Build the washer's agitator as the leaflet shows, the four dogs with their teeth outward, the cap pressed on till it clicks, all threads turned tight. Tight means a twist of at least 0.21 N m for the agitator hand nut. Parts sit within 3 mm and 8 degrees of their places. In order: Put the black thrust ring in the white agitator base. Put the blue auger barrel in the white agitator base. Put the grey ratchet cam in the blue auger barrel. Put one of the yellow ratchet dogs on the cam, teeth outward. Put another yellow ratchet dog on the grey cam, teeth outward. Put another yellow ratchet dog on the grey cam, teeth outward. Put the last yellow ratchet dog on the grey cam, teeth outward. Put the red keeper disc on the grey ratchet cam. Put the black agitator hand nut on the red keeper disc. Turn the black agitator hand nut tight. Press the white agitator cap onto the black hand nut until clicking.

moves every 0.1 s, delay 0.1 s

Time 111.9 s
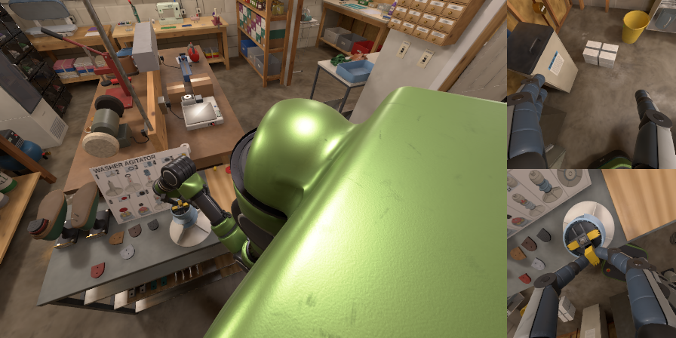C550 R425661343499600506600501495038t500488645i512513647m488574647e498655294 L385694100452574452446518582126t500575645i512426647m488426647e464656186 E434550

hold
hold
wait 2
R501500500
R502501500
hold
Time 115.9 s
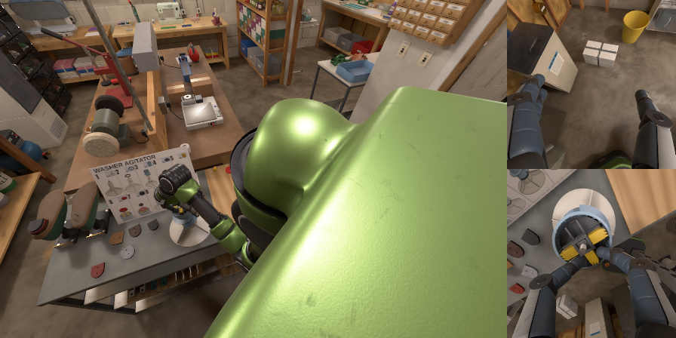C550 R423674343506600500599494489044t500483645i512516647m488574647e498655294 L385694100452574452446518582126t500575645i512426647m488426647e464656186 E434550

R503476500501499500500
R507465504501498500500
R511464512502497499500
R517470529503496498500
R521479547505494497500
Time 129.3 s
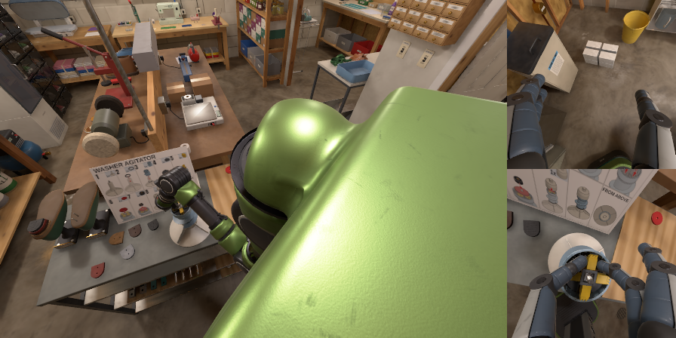C550 R419673354492589545572474564042t500485644i512574647m488515647e499655293 L385694100452574452446518582126t500575645i512426647m488426647e464656186 E434550

R508474512502501503500t500476500m500521499
R515480525504502505500t500490500i500490498
R526493542507504507500t500497500
R534505555510506510500
R539516564513508512500t500501500
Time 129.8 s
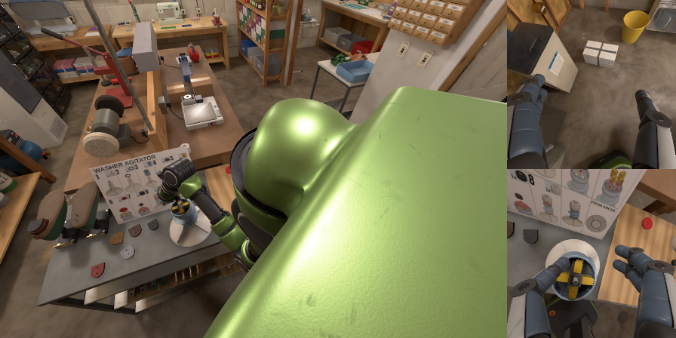C550 R422666361489587548575475562065t500458645i512541647m488539646e499655295 L385694100452574452446518582126t500575645i512426647m488426647e465656186 E434550

R542523567516509514500
R542529568520510515500
R542532567522511516500
R541535567524512516500
R540537566525512515500
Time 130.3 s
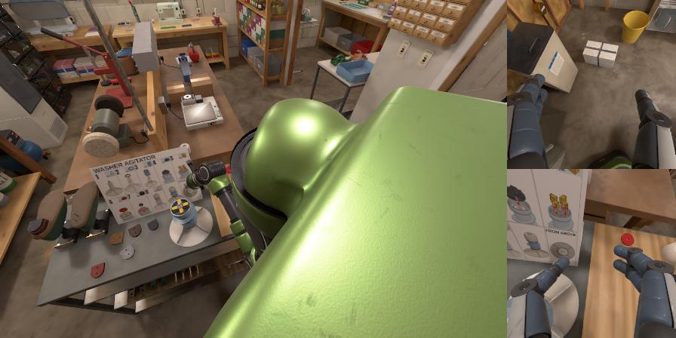C550 R437675388480571567586479547064t500459645i512540647m488540646e507656288 L385694100452574452446518582126t500575645i512426647m488426647e464656186 E434550

R540540565525512513500
R540542564525512511500
R539543562523512509500
R537544559520511508500
R532542550516509505500
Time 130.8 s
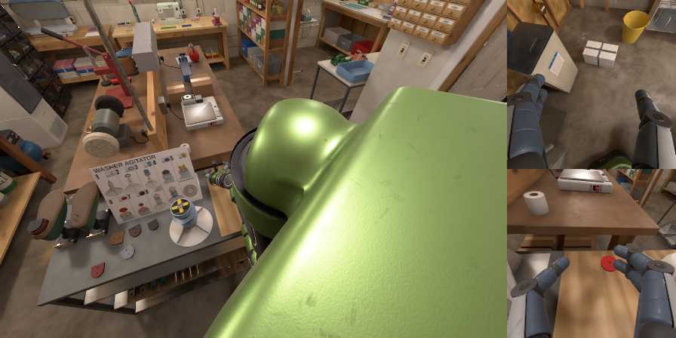C550 R453690415482541589595484527064t500459645i512540647m488540646e508656289 L385694100452574452446518582126t500575645i512426647m488426647e464656186 E434550

R527538541512507504500
R519532528508505502500
R513525518505504501500
R507516509
R503508503
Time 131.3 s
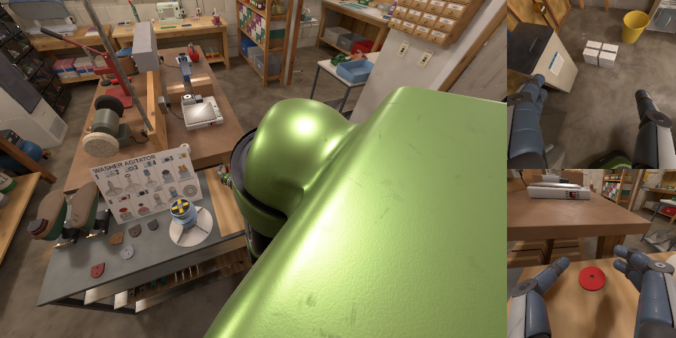C550 R463704431488525596598486515064t500459645i512540647m488540646e505654302 L385694100452574452446518582126t500575645i512426647m488426647e464656186 E434550

hold
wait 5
R500499499
hold
hold
R499508503
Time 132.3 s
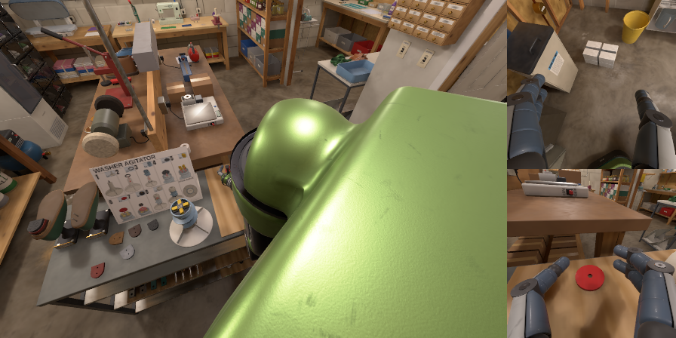C550 R463707432490524596598485514064t500459645i512540647m488540646e504654304 L385694100452574452446518582126t500575645i512426647m488426647e464656186 E434550

R499518507
R498526509
R499528508
R500525505
R500519502
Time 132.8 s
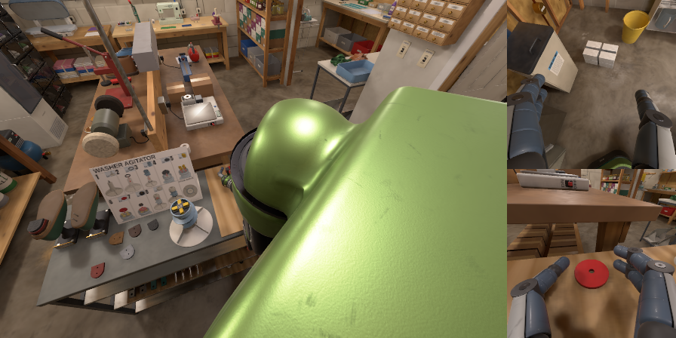C550 R462714434490524597598485514064t500459645i512540647m488540646e503652311 L385694100452574452446518582126t500575645i512426647m488426647e464656186 E434550

R501511500
R501505499
hold
hold
hold
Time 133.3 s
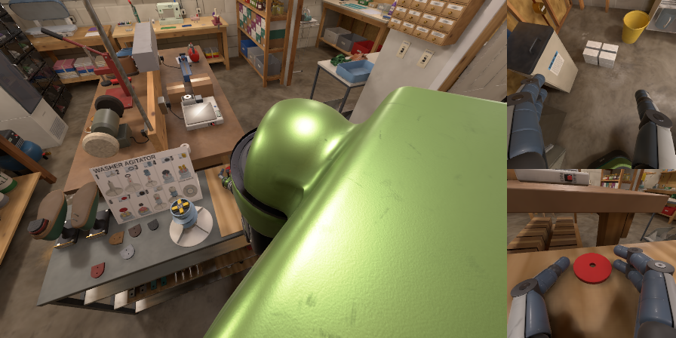C550 R462718435489524597598486514064t500459645i512540647m488540646e501650317 L385694100452574452446518582126t500575645i512426647m488426647e464656186 E434550

Rt500504500i500496500m500496500
Rt500505500i500495500m500495500
Ri500495500m500495500
Rt500505500i500495500m500495500
Rt500505500i500495500m500495500
Rt500505500
